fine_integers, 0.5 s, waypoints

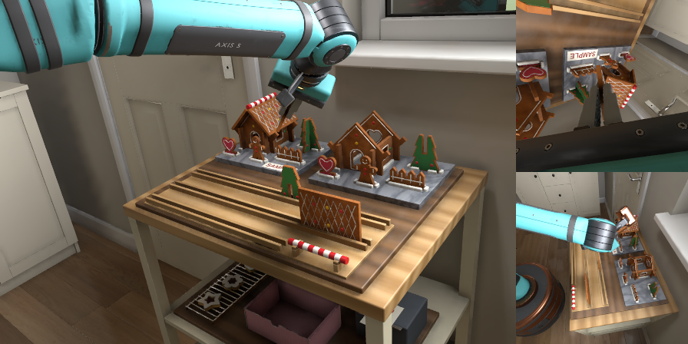R 758 154 187, 6 68 -73, -65 58 49, 6. Camera 238 -586 482, 46 78 -42, 83 -55 -13
75828,15429,18738,-8972,25129,9507,623

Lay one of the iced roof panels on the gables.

81622,13035,17048,-3572,25222,10650,641
